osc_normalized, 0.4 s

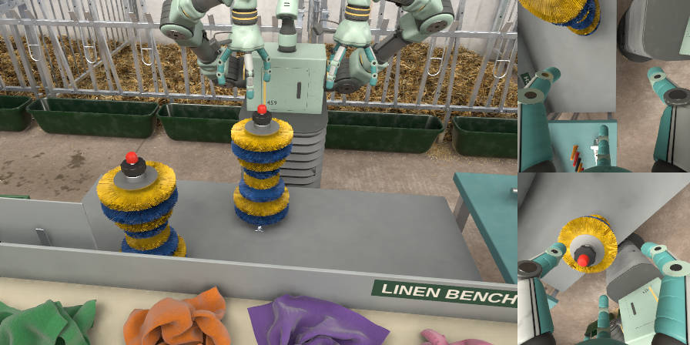R 456 -85 424, 0 0 -100, -96 -27 0, 120, tips 0 -68 147, 59 34 147, -59 34 147. L 374 170 419, 4 -7 -100, -89 -45 0, 136, tips 0 77 147, 66 -38 147, -66 -38 147. Base. Camera 1411 49 807, -82 -9 -57, -11 99 0

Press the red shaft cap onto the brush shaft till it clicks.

[-0.196, -0.425, 0.068, 0.000, 0.000, 0.000, -1.00, 0.000, -0.043, 0.001, 0.028, 0.014, -0.004, -0.031, 0.016, -0.004, 0.001, -0.005, 0.000, 0.000, 0.000, 0.000, -1.00, 0.000, 0.006, 0.002, 0.000, 0.000, 0.000, 0.000, 0.000, 0.000, 0.000, 0.000, 0.000]
